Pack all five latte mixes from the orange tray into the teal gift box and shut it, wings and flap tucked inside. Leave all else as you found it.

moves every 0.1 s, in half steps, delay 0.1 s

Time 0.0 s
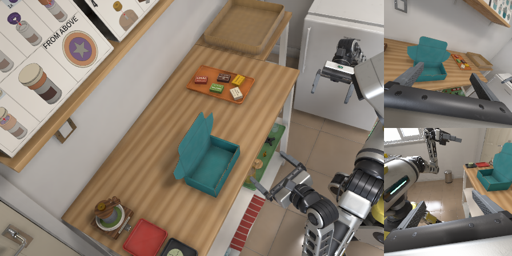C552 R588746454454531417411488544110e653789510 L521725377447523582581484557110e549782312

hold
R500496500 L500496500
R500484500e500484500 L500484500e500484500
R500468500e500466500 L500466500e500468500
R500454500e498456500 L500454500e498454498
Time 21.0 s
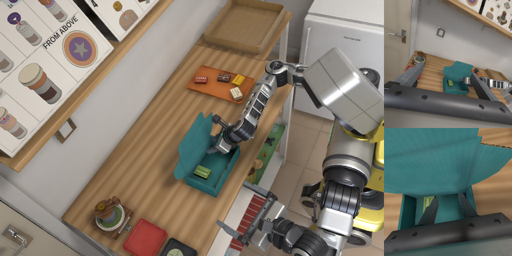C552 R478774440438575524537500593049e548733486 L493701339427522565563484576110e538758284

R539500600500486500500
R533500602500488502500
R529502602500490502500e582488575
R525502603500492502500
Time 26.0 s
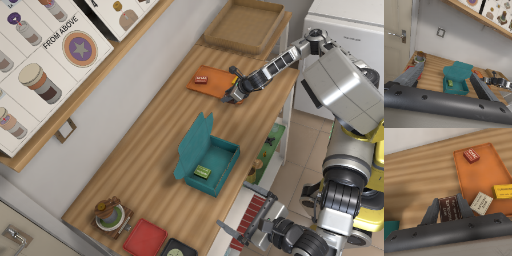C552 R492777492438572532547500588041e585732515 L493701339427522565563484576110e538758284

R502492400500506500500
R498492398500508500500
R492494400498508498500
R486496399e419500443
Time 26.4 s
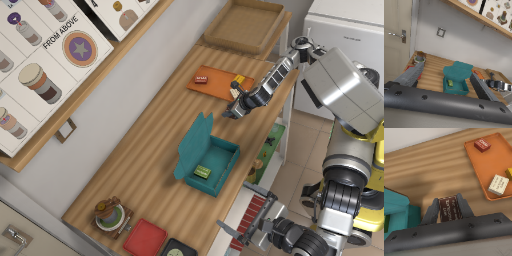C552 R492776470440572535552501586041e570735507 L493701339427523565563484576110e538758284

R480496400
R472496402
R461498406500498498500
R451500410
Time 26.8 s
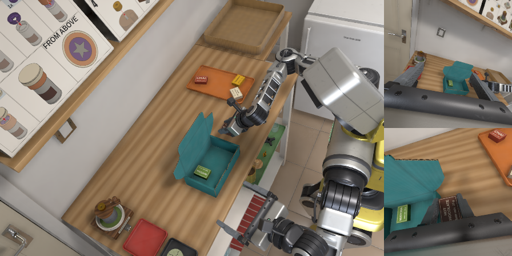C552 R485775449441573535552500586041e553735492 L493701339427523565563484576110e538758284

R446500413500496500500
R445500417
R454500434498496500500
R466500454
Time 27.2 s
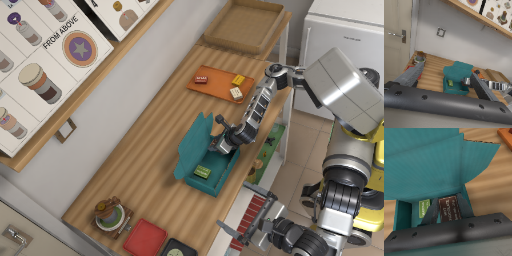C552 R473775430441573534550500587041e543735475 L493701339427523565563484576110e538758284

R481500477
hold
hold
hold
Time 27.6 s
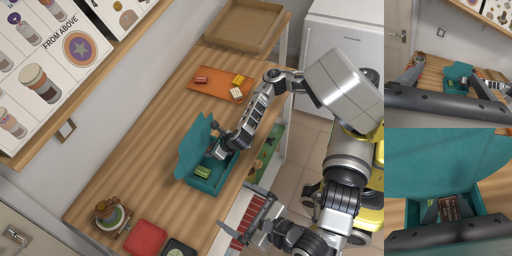C552 R472775428441573533550501587041e542735472 L493701339427523565563484576110e538758284

hold
R491522506
R480546512502500500500
R476564513
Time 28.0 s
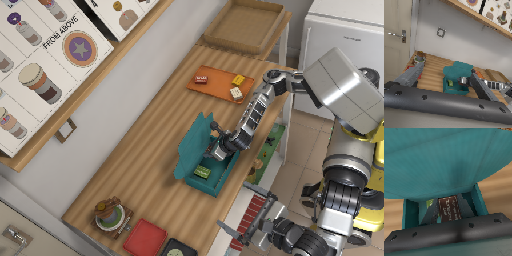C552 R469780430441573534550500587041e542737471 L493701339427522565563484576110e538758284

R478568513
R485562507500500500500
R495550503
R500532500
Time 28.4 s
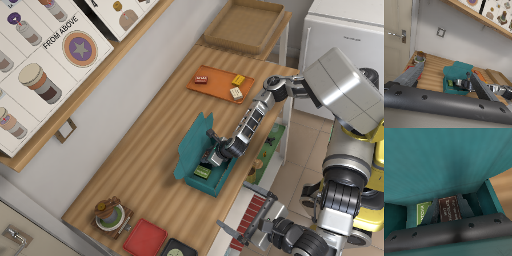C552 R466793432441573534550500587041e543744469 L493701339427523565563484576110e538758284

R502516500500500500510
R500506500500500500508
hold
hold
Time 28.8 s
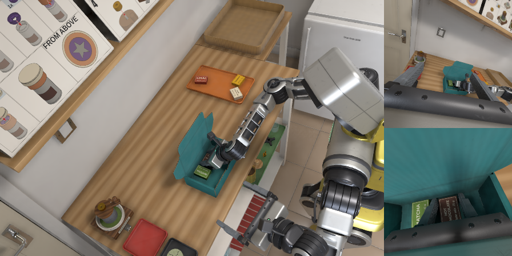C552 R466796432441573534550500587049e543745469 L493701339427523565563484576110e538758284

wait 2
R502478500
R504454499
R515430493
R529418494500502500500
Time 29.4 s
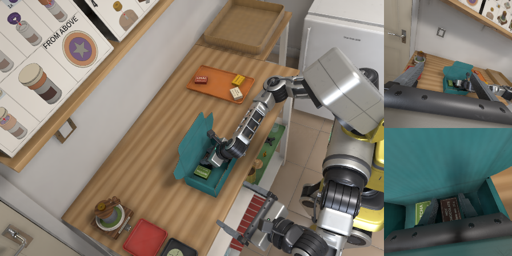C552 R468786431441573534550500587049e542741471 L493701339427523565563484576110e538758284

R543430522500506500500e508462541
R550454557500510502500
R549478582502514502500
R545494593502516502500
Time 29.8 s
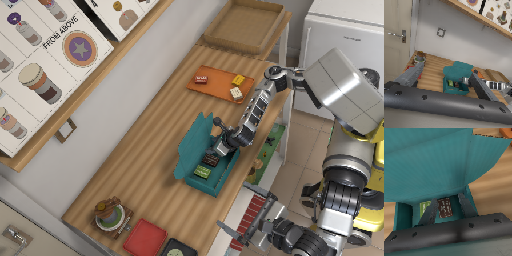C552 R478775441442572538555500583049e546735482 L493701339427522565563484576110e538758284

R546502597502516502500
R546504597502516502500
R544504597502516502500
R542502598502516502500
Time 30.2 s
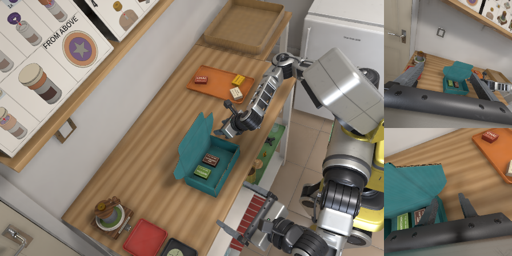C552 R488776462446570546565500576049e558736497 L493701339427522565563484576110e538758284

R542502598502518502500
R540502598504520501503e557492548
R538502598504526501500e551492539
R534500597502532502500e545494532
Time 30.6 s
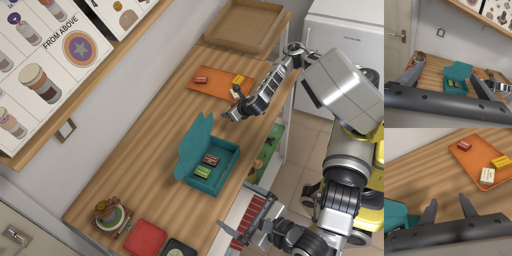C552 R497776483453569555576499565052e570734507 L493701339427522565563484576110e538758284

R529502594500534502500
R526502589502534502503
R523502583502534500500
R520500578502534500500
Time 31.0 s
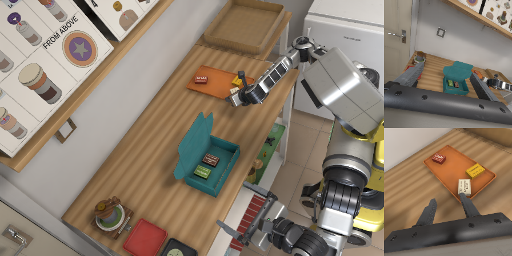C552 R502776501466568565588500547055e577734511 L493701339427522565563484576110e538758284

R517500562502528502500
R513500544500520502500e507490505
R505500524500510500500e500486502
Re498492500
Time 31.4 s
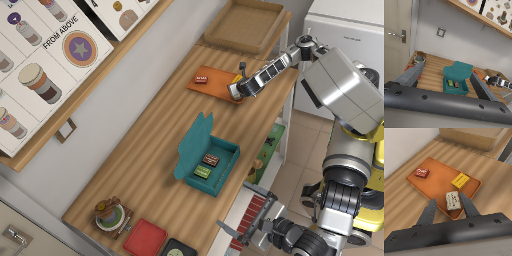C552 R505776513478567571596500529055e579733512 L493701339427522565563484576110e538758284

hold
hold
R498528513
R495558524500500500503
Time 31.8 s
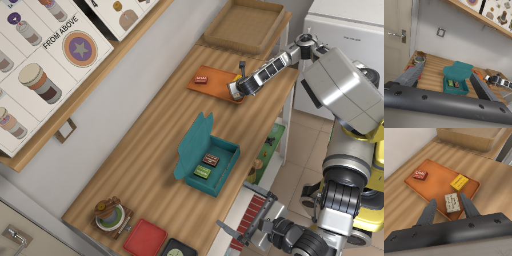C552 R505777514478567571596500529055e579734512 L493701339427523565563484576110e538758284

R495574527
R496568521
R498552513
R499536504
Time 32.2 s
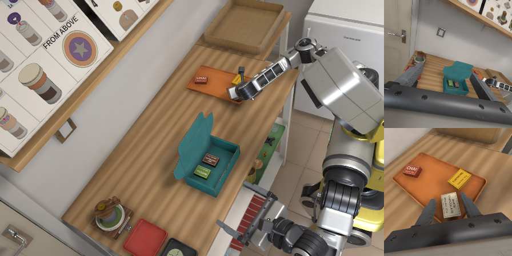C552 R504793519479567571596500529058e579739511 L493701339427523565563484576110e538758284

R498518500
hold
hold
R500498500500500502478
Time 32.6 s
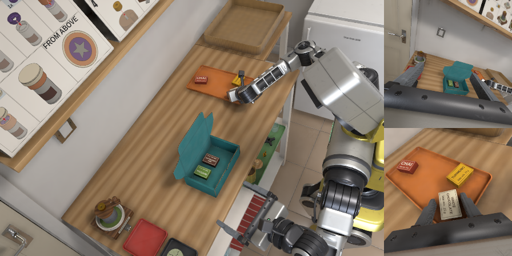C552 R504795519478567571596500529058e579740511 L493701339427523565563484576110e538758284

hold
hold
hold
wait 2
R502478498
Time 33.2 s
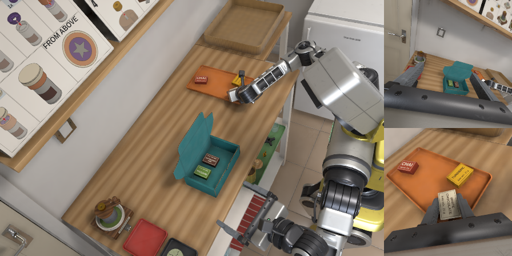C552 R504795519478567571596501529041e579740511 L493701339427523565563484576110e538758284

R502454489502498498500
R497436464500494498500
R490434439500492498500e479468496
R483454414500486498500e462474485
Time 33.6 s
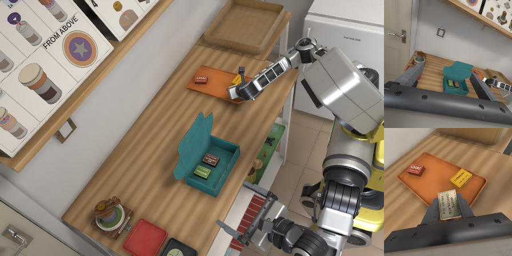C552 R503783512476567570594500533041e577735511 L493701339427522565563484576110e538758284

R477478398500482498500e450474475
R476490393500480500500e445466470
R476490391498480500500e444470464
R476490391498480498500e440468455
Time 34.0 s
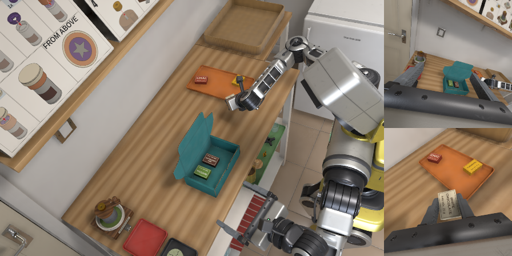C552 R498779489466567566589500547041e565729505 L493701339427523565563484576110e538758284

R476490391500480498500e441476449
R472492391500478498500e444480446
R470494392498478498500e445478442
R466492393498478500500e451484438
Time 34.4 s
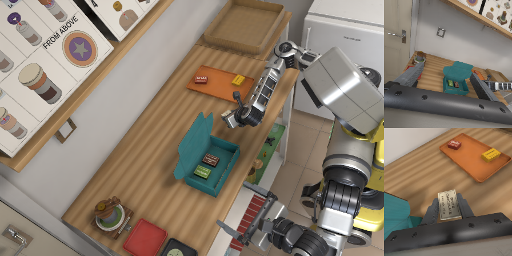C552 R492777465457568559580499560041e553724493 L493701339427523565563484576110e538758284

R464492393498478500500e454496434
R459494396498478498500e458500433
R455494397498478498500e461502428
R449494398498478500500e467500427
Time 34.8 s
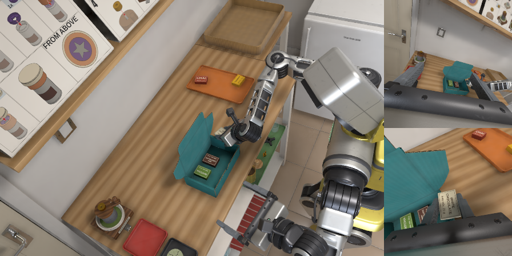C552 R482776439448569549568499574041e543723477 L493701339427523565563484576110e538758284

R445498401498476500500
R442498404500474500500
R440498406500476500500
R452498422498480500500
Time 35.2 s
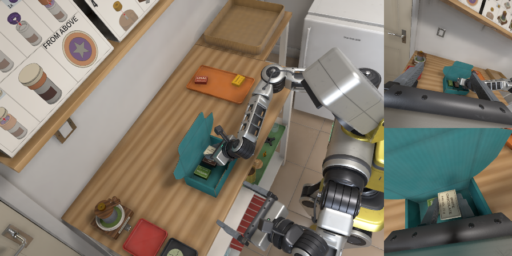C552 R469775418440570540554498584041e537724460 L493701339427523565563484576110e538758284

R467498446498486502500
R483498475498492502500
R494500493
R498500500
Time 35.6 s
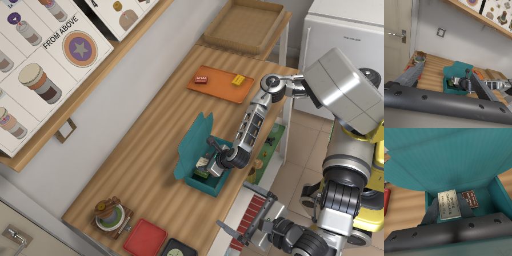C552 R466775413438570536550500587041e537725455 L493701339427523565563484576110e538758284

hold
R496504503
R484526509
R471552516
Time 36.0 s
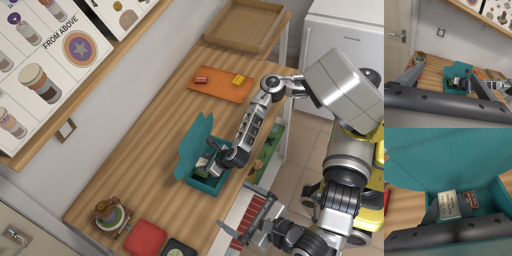C552 R463779415438570536550500587041e537726454 L493701339427522565563484576110e538758284

R474566513
R486566509
R495546503
R500524500500500500510
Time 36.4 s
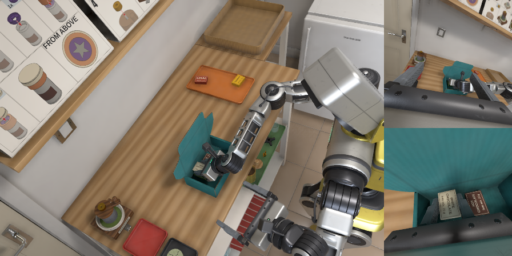C552 R460791416438569536550500587041e537734452 L493701339427523565563484576110e538758284

R500508500500500500508
hold
hold
hold
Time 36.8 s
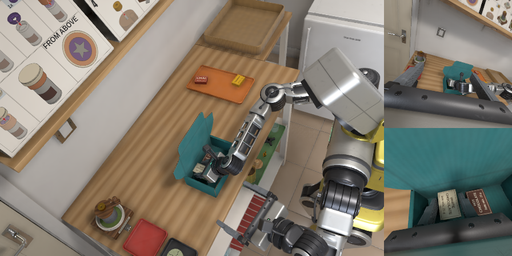C552 R460791416438570536550500587049e537734452 L493701339427523565563484576110e538758284

hold
R502476500
R508452498
R525432501
R543426510500498500500
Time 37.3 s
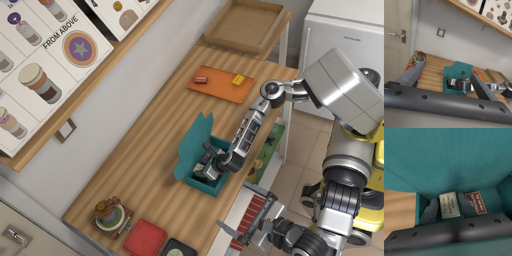C552 R464780416438569536550500587049e537729455 L493701339427522565563484576110e538758284

R548446545500494500500
R547474580502492500500
R543492600502490500500e539478613
R541498602500490500500e549480611
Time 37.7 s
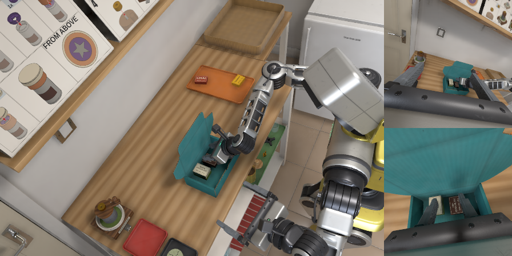C552 R473774431435569532544500590049e542722475 L493701339427522565563484576110e538758284

R541500602500492500500e555488601
R541500602500494500503e564488595
R541502602500496500500
R539498602502500502503
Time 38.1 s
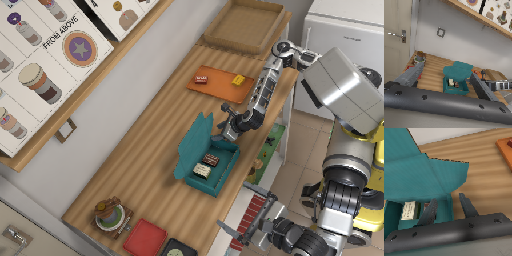C552 R483774456433568529540500592055e556720497 L493701339427523565563484576110e538758284

R537498603502504502500
R537500605500508500504e575494558
R537500605500510500500e580492555
R539500604500510500504e583498549
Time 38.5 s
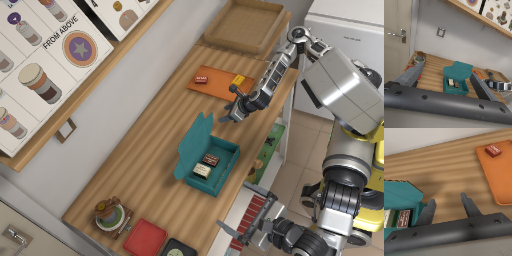C552 R491774476434568532544500590059e573719510 L493701339427522565563484576110e538758284

R539502604502508500500e584502540
R537502605502508502504e584502534
R537500605500508502500e583502526
R537498605500508502503
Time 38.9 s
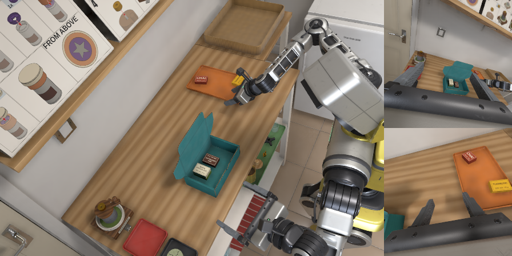C552 R499774498436567537549500587067e592719518 L493701339427522565563484576110e538758284

R537500605500508500500
R537502605500508500504
R537500603502508502500
R537500601502508502500
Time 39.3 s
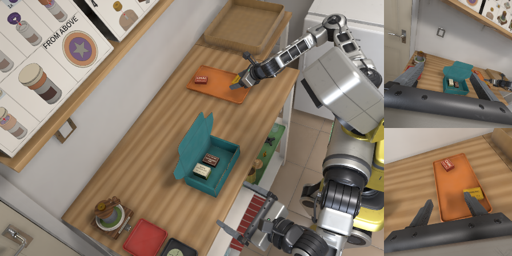C552 R508774521437566541554500584074e609721520 L493701339427522565563484576110e538758284

R531498583500508500500
R522498559500506500500
R510500529
R504502509500500500503
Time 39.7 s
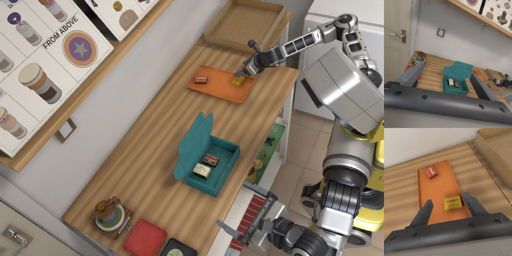C552 R513774535439566543558500582074e616722520 L493701339427522565563484576110e538758284

hold
R500500500
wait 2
R489530504e482500500
R478560513500502502500e468506502
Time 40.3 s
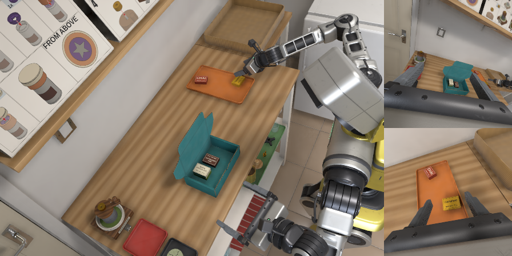C552 R512774535439566543557500582077e615722520 L493701339427522565563484576110e538758284

R476570513e460512502
R484568509
R491552506
R496534503
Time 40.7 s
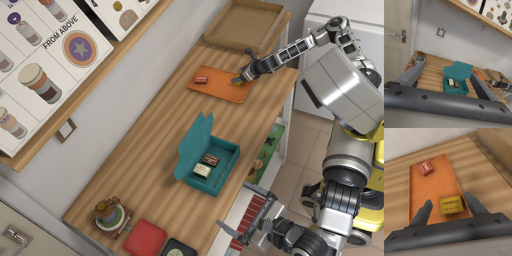C552 R508790538439566544558500581077e607725520 L493701339427523565563484576110e538758284

R498516500
hold
hold
R500500500500500500477
